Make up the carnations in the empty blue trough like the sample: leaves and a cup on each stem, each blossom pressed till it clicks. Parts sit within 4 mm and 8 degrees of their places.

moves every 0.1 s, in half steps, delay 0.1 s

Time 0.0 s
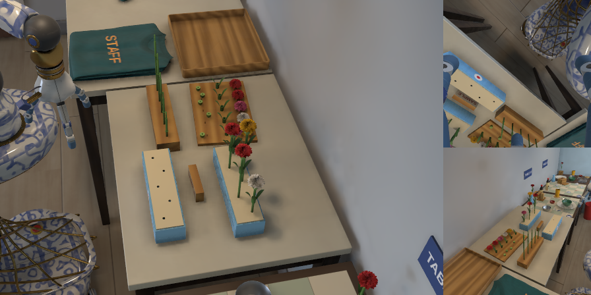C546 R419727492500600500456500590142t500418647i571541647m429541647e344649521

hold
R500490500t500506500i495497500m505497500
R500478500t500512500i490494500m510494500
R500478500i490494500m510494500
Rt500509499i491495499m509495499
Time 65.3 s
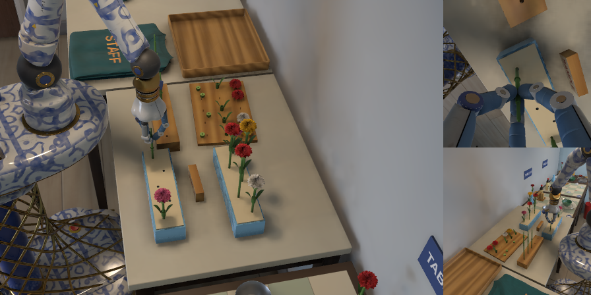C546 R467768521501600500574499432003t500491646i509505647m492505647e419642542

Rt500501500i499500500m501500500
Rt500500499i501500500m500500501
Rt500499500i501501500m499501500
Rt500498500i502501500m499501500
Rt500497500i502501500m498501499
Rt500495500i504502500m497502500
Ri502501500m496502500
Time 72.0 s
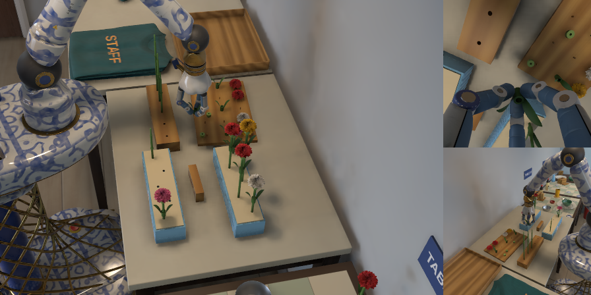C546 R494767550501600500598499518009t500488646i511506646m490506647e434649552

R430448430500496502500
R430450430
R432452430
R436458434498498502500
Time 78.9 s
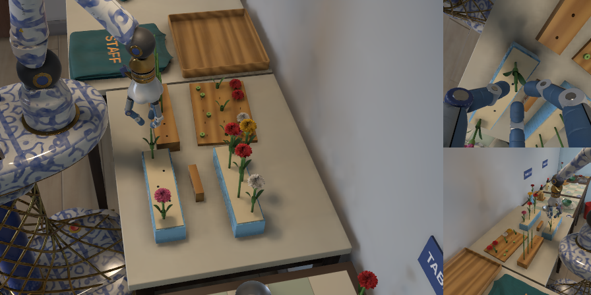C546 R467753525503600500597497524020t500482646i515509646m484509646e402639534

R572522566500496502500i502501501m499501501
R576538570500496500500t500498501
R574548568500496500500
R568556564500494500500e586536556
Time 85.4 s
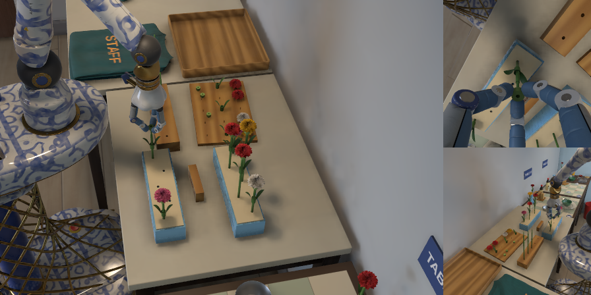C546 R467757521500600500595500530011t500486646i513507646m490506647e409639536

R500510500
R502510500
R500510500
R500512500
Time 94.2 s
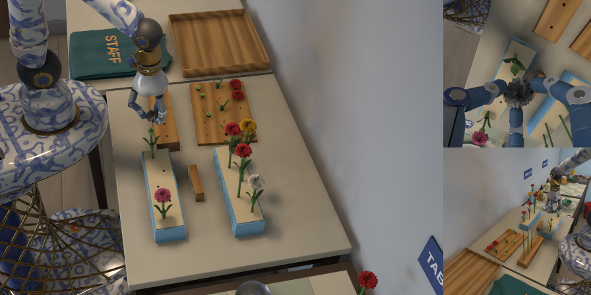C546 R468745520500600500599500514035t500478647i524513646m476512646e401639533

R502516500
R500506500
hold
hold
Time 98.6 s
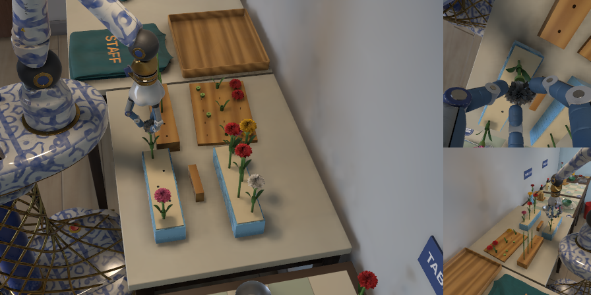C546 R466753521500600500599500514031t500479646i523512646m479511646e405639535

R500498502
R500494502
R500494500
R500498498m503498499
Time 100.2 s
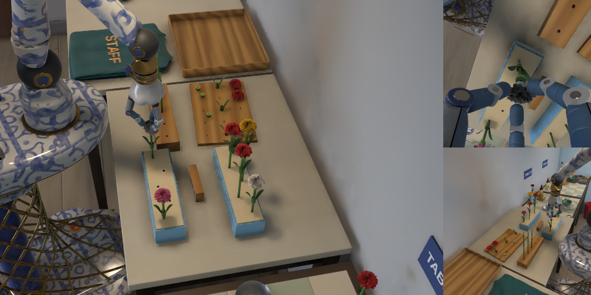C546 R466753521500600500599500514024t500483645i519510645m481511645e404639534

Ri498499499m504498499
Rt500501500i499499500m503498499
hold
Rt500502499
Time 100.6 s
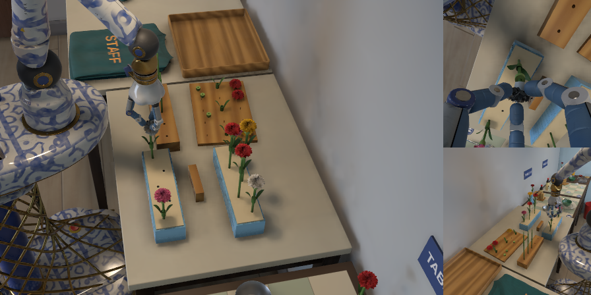C546 R466753521500600500599500514021t500485645i517508644m482510645e404639535

Ri498499500
Rm502498500
hold
hold
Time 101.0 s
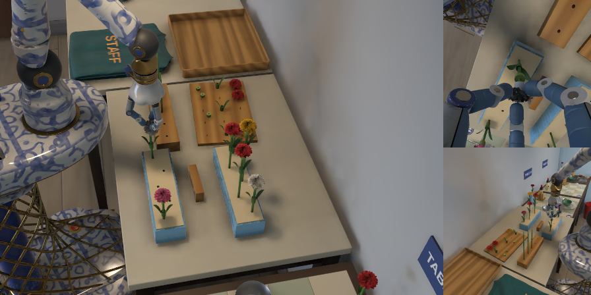C546 R466753521500600500599500514020t500485645i517508645m482509645e404639535

Rm503498499
Rt500501500
Rm502499499
R504502498i500499500m501500500
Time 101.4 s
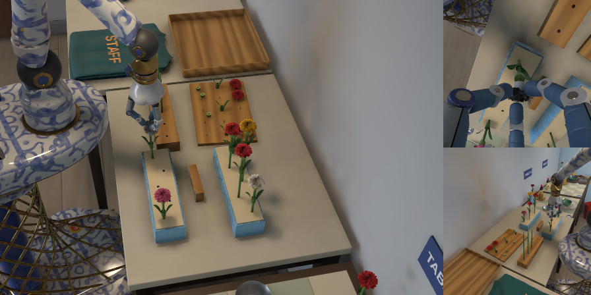C546 R466753521500600500599500514020t500485645i517508645m482509645e404639534

R508504492t500499500i501500500m499500500
R520518482i501501500m498501500
R532536472t500497500i502502500
R546546460t500492501i505504501m495503501
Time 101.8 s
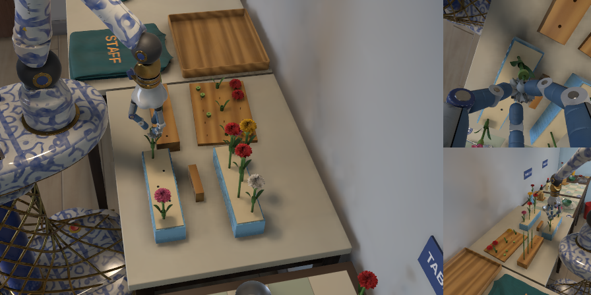C546 R469755519500600500599500514022t500484645i518509645m481510645e408639536

R552548452t500486501i510507501m490506501
R554550448t500481501i515509501m486509501
R554552450i511507501m489507501
R548550456
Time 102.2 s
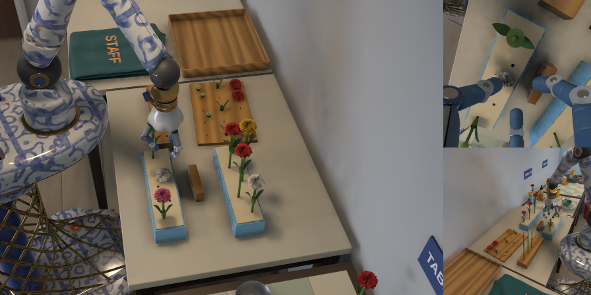C546 R480766509499600500599501514049t500468646i528516646m471516646e428645539

R538546466498502498500t500496500m498502500
R524540478
R510530490500500498500
R504516498
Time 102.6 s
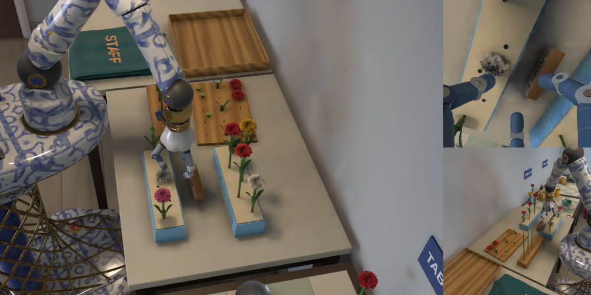C546 R487776502499600500599501513059t500462646i532518646m467519647e442653536

hold
R500500500
hold
hold
R500496500502506500500
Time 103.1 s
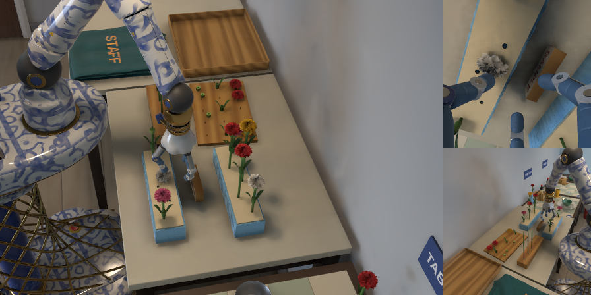C546 R487777502500600500599500513060t500462646i532518646m467519647e444654535

R500494500504512502500
R498492498506520502500
R496490498508526502500t500502500i498499500m502499500
R494490496510530504500t500504500i496498500m504498500
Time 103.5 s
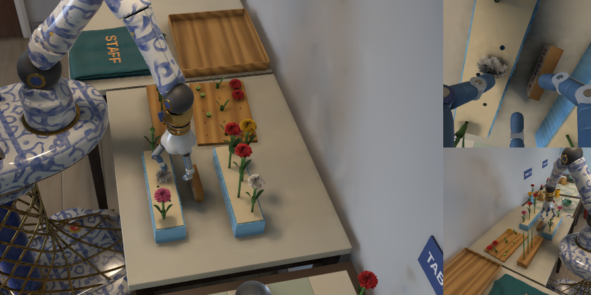C546 R487775502499600504600501499059t500462646i532518646m467519647e444654534

R494490496512532506500t500504500
R494492494512534506500t500501500i500500501m501500500
R492494494512534506500t500503499i496498499m505497499
R492494496512532506500t500501500i499499500m501499500
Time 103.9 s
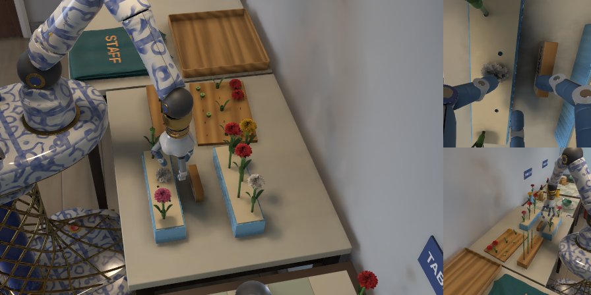C546 R486774501497599512597506478053t500465646i530517647m470517646e444654533

R492496496510532508500t500502500i496498499m503498499
R492496496510532508500t500504500i494497499m505497499
R490496494510532510500t500500501i499500500m501500500
R490498494512532510500t500500501i502501501m498501501
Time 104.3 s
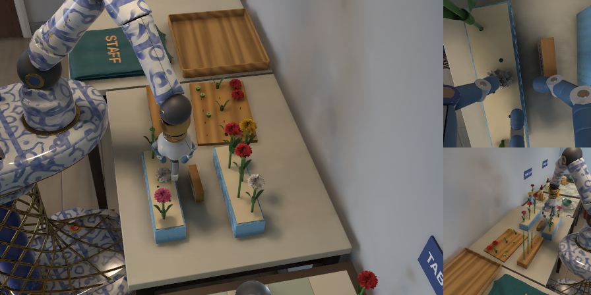C546 R483773501495597522587515453043t500469646i524514646m475514646e446656530

R492498494510532510500
R492498496510532512500
R492498496510532512500
R492500494510532512500
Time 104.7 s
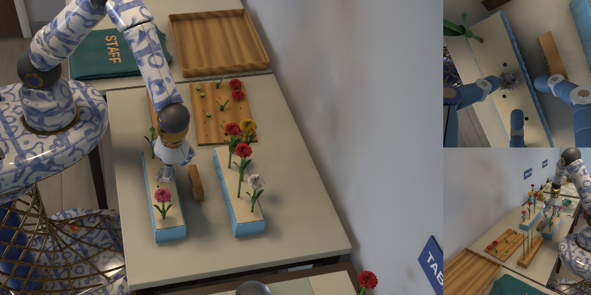C546 R482772500493595530574525438049t500468647i528516647m472516647e448657528

R490500494510532514500
R490500496510530514500
R492500496510530514500
R490502494510530516500
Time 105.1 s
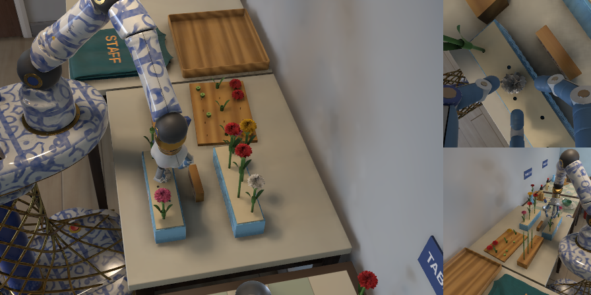C546 R480772499492592538555536425049t500468647i528516647m472516647e450660525

R490504494508530516500
R492506494508530516500
R492506496508528516500
R494508496508524516500
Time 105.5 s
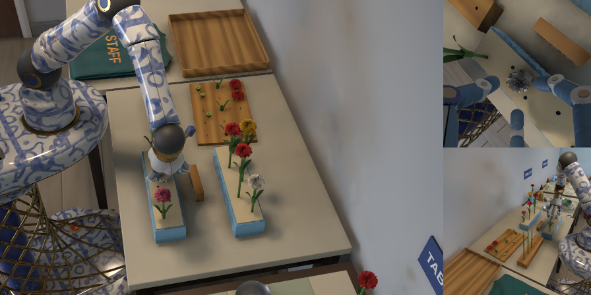C546 R478773498490588547528548417049t500468647i528516647m472516647e454664522

R496510498506518512500
R498518498502510508500
R498524500
R500518500500502500500e512514500
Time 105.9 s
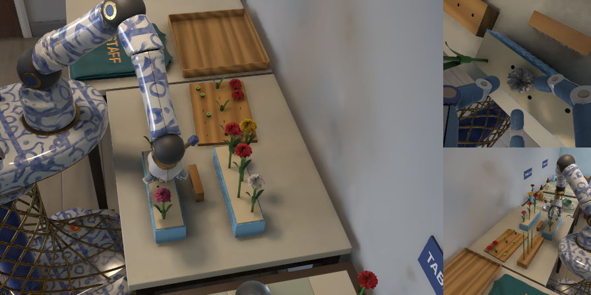C546 R477776498489586550518551416049t500468647i528516647m472516647e457667520

hold
hold
hold
R500502502
R500506504500498500500
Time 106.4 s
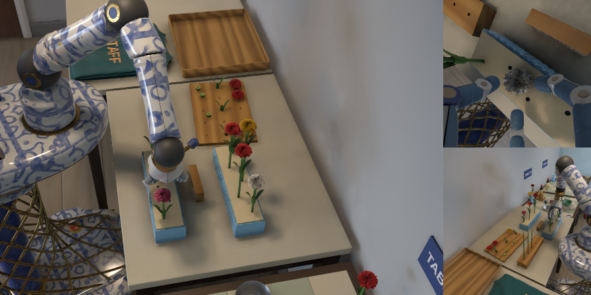C546 R477778498489586550517551416049t500468647i528516647m472516647e458669520

R498510506
R498510506
R500510506
R500510504500498500500
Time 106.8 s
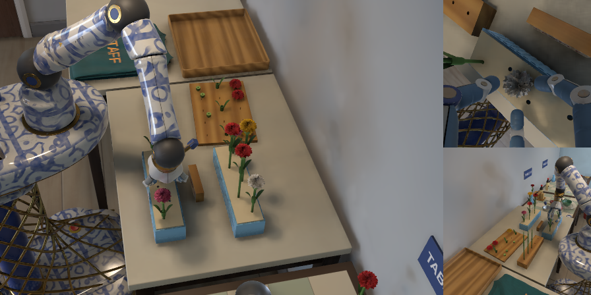C546 R477780499489586550518552416049t500468647i528516647m472516647e459670520

R500510504
R500508506
R498508508
R498510506
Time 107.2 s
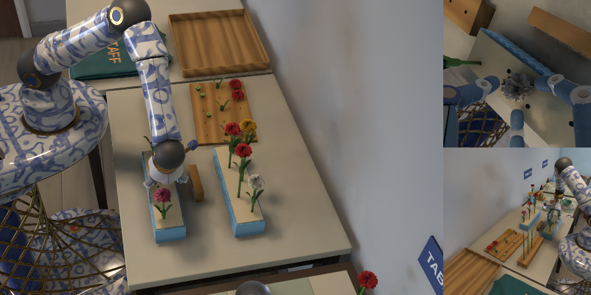C546 R477782500488586550519552416049t500468647i528516647m472516647e460671521

R498510504
R500506504
R500504502t500501500i499499500m501499500
hold
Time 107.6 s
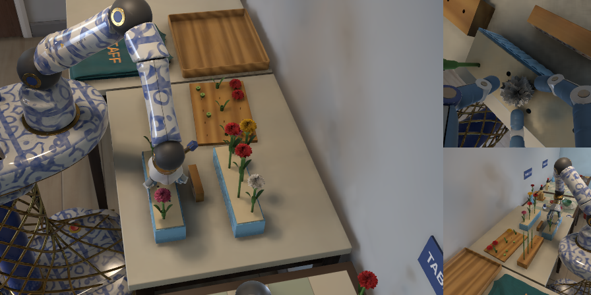C546 R477784501488586550519552416049t500468647i528516647m472516647e460671521

R500502500
R500502500
R500504500
R500504500
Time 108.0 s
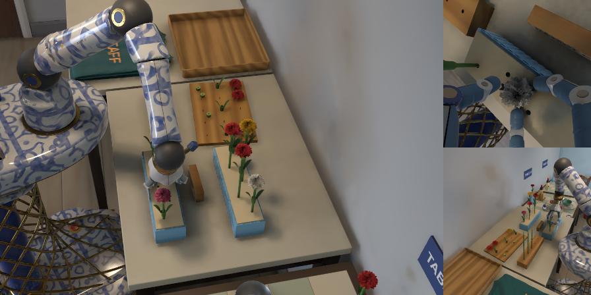C546 R477784501488586550519552416046t500469647i527515647m473515647e460671520

R500500500i500501500
Ri500502500
Rm501502500
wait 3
R500500502t500504499i498500500m502499500
Rt500506499i496498500m504498500
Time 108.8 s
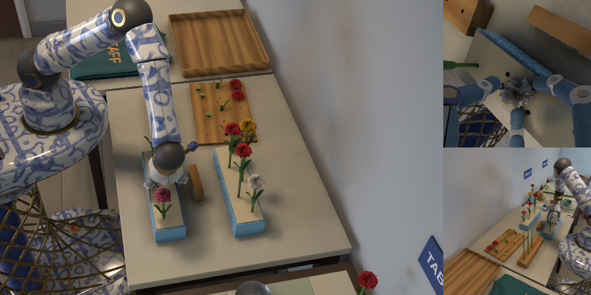C546 R477784501488586550519552416045t500469647i527515646m474515646e460672520

Rt500506500
R498498500t500504500i496498500m504498500
Rt500499500i501500500m504498500
Rt500502499i497498499m502498499
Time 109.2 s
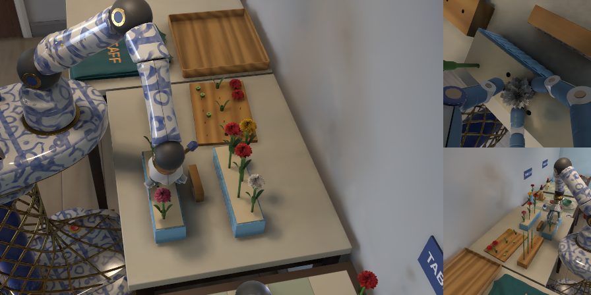C546 R476784501488586550519552416039t500473647i525514647m477514647e460671521

Rt500505498i494496498m504497498
Rt500505498i494497498m502498498
Rt500504499m503498499
Ri496498499
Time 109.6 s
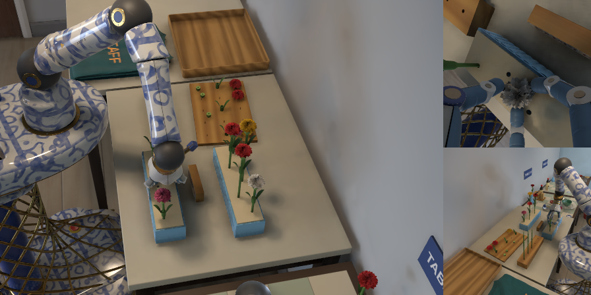C546 R476784501488586550519552416038t500474646i524514646m477513646e460671521

hold
R500498500
R500488500
R500478500498500498500
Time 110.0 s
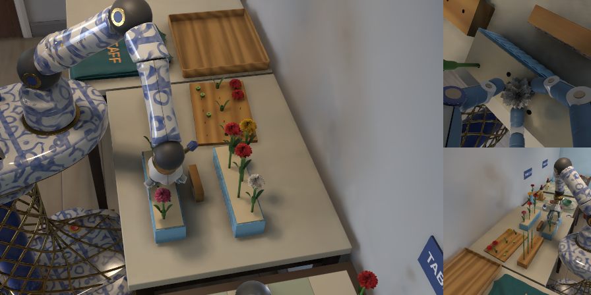C546 R476784501488586550519552416037t500474646i524514647m477513646e460671521

R500476502490502498500
R502482504480502498500
R502486506472502496500
R504486506468502494500
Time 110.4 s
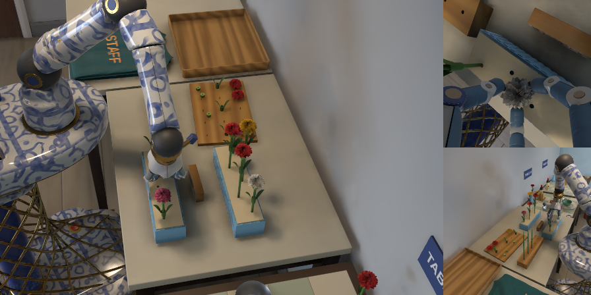C546 R477779501491592539519540410037t500474646i523514647m477513646e455664528

R506486508464504494500
R506486510464504494500
R506490512464504494500
R508494510466504494500
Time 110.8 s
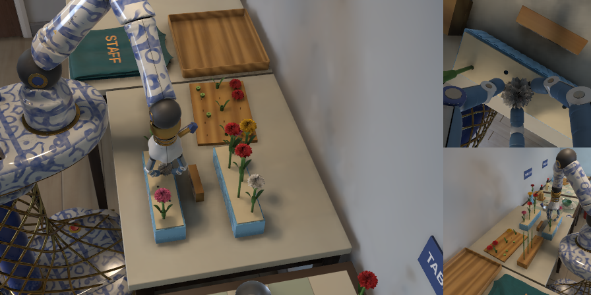C546 R478777502496598517518518403037t500474646i523514647m477513646e449658537

R508496510470502494500
R508500510476502494500
R506504508478502496500
R504510504480502496500
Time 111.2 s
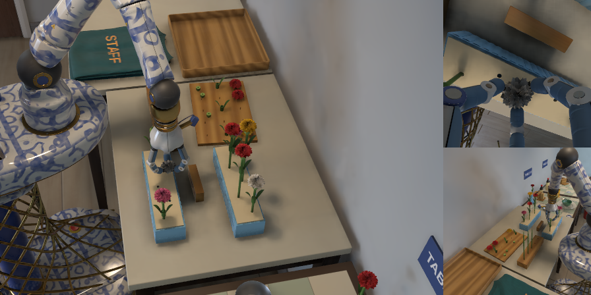C546 R480777504501600494516494401037t500474646i523514647m477513646e443655550

R502520504486500498500
R500526502492500498500
R500518500
hold
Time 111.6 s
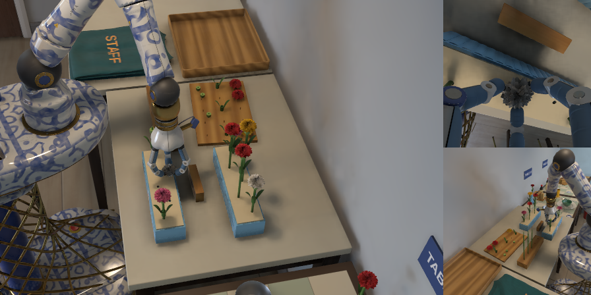C546 R480781504503599487515487402037t500474646i523514647m477513646e445657553

Ri497497498
hold
R500500500
R500504500500500502500
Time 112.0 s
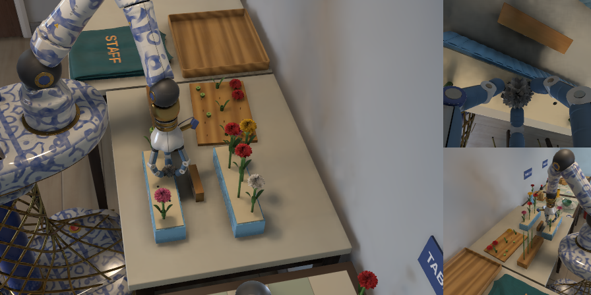C546 R480781504503599487515487402037t500474646i523513646m477513646e445657553

R500508498
R500508498
R500504500
R500502502
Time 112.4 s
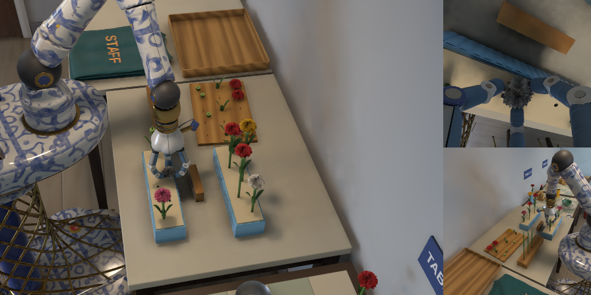C546 R480783504502599487515487402037t500474646i523513646m477513646e446658553

R500504500
R500504500
R500502500
R500502500
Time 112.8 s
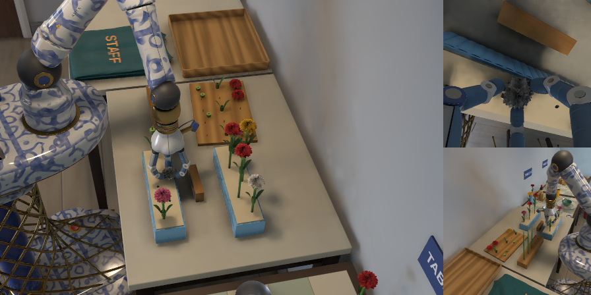C546 R480783504502599487515487402037t500474646i523513646m477513646e447658552

R500504500
hold
R500502500i497499500
hold
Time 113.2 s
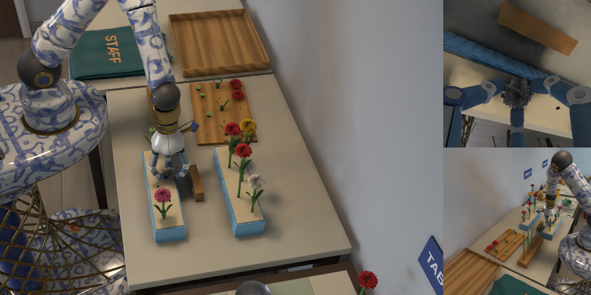C546 R480784504502599487515487402037t500474646i523513646m477513646e447658552

hold
hold
hold
Rt500502499i498498499
Rm502499499
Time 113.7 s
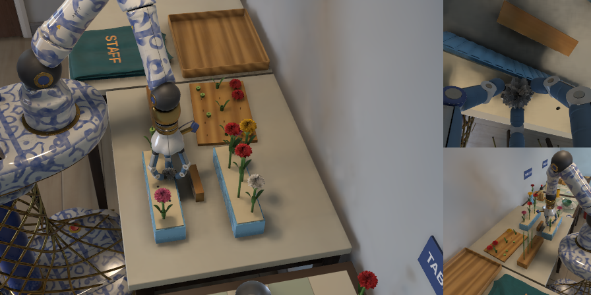C546 R480784504502599487515487402037t500474646i524514647m477513646e447658552

Rt500501500i499499500
Rt500501500i499500500m501500500
Rt500499500i500501500m499500500
Rt500499500i501501500m498501500
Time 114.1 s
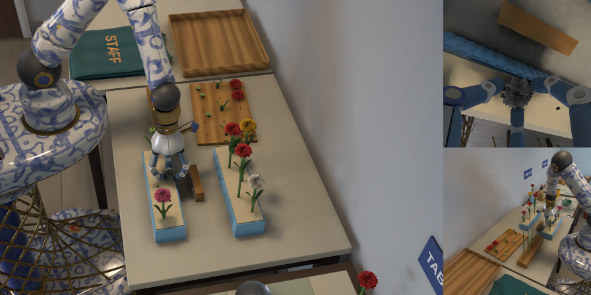C546 R480784504502599487515487402038t500473647i524514647m477514646e447658552

Rt500498500i502501500m498501500
Rt500497500i502501500m498501500
Rt500494500i505503500m495503500
Rt500494500m495503500
hold
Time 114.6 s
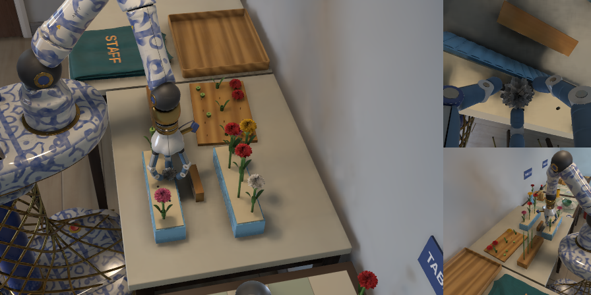C546 R480784504502599487515487402044t500470647i526515647m474515646e447658552

hold
hold
hold
R500486502
R500472502
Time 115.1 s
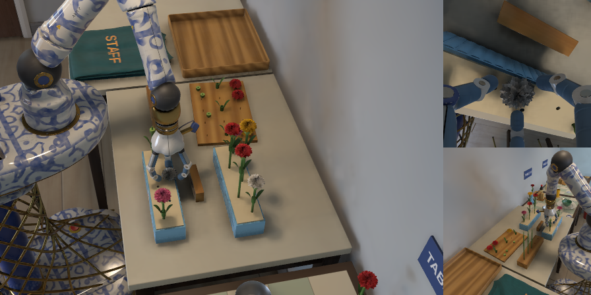C546 R480784504502599487515487402053t500466647i530517647m471517646e447658552

R498466504
R498466504
R500462504
R500460504
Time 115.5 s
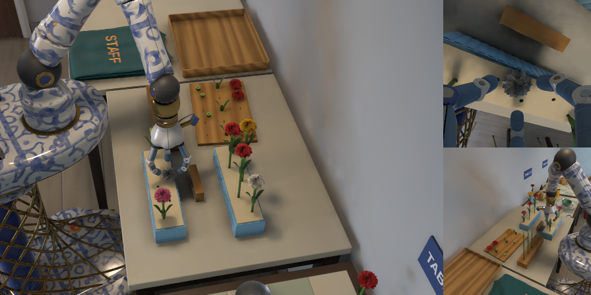C546 R480777505502599487515487402053t500466647i530517647m470517646e441654555

R500468502500492502500
R502480500502484504500
R506488498504476504500
R506490498504470504500t500501500i498499500
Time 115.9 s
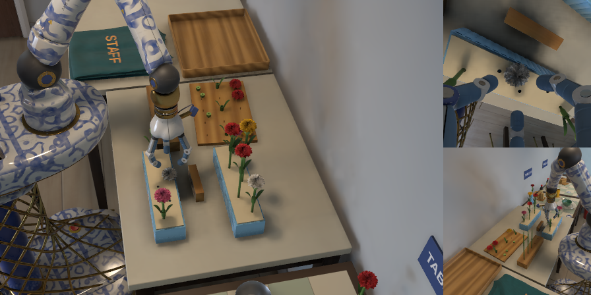C546 R480771505502599488521488403053t500466647i530517647m470517646e438652555

R506490498504464504500i499499500
R508492498506464504500
R506494498506468504500
R504494498504472504500
